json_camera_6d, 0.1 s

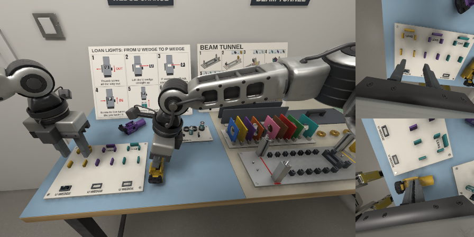R -60 120 422, -26 79 55, 1 -57 82, 4. L -277 91 411, 0 80 60, 100 1 -1, 46. Base. Camera 396, 0 -80 -59
{"right": {"position": [-0.060, 0.120, 0.422], "rotation": [-0.965, -0.220, -0.141, 0.010, -0.572, 0.820], "gripper": 0.004}, "left": {"position": [-0.277, 0.091, 0.411], "rotation": [0.014, -0.597, 0.802, 1.000, 0.007, -0.012], "gripper": 0.046}, "base": [0.000, 0.000, 0.000]}

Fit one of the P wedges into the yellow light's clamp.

{"right": {"position": [-0.059, 0.120, 0.425], "rotation": [-0.966, -0.218, -0.140, 0.010, -0.572, 0.820], "gripper": 0.000}, "left": {"position": [-0.277, 0.091, 0.411], "rotation": [0.014, -0.597, 0.802, 1.000, 0.007, -0.012], "gripper": 0.046}, "base": [0.000, 0.000, 0.000]}
